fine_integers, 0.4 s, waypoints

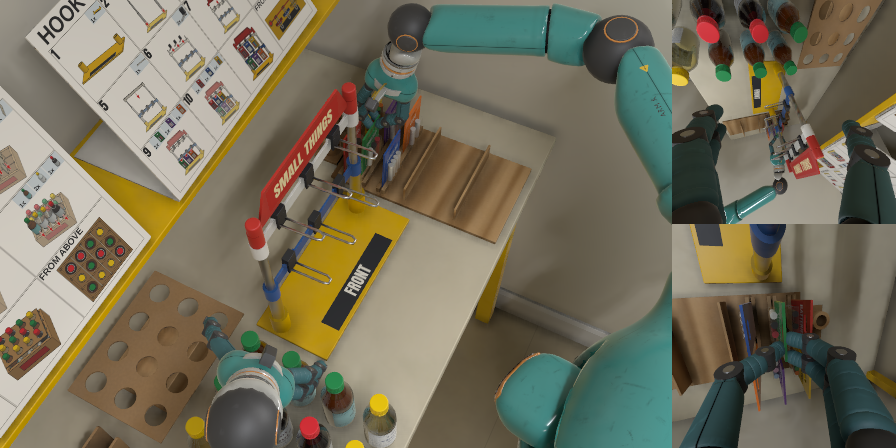R 586 -419 141, 23 7 -97, 97 0 23, 0, tips 0 -6 145, 12 9 146, -12 8 146. L 481 94 303, 36 -54 -76, 93 12 35, 126, tips 0 75 145, 12 -74 147, -12 -74 147. Base. Camera 171 353 1208, 30 -44 -85, -88 -48 -6
58563,-41871,14050,21213,21411,3221,0,0,-625,14497,1152,863,14609,-1151,845,14625,48108,9430,30287,17182,17436,-1825,12610,0,7513,14545,1151,-7403,14656,-1151,-7403,14656,0,0,0

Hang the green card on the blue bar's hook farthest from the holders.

56345,-40787,23089,21111,21316,3360,58,0,866,13720,1152,-274,14094,-1151,-292,14103,48126,9443,30275,17181,17437,-1825,12610,0,7513,14545,1152,-7403,14656,-1151,-7403,14656,19,-2,0
